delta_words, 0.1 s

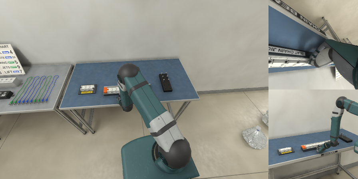R -126 815 577, -14 7 99, -56 82 -14, 0, tips 15 35 125, 16 55 126, 6 44 66. Base. Camera 1713, 0 79 61, 100 0 0

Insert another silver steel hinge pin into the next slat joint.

R right 0 open 2t500498500i500502500m500500500
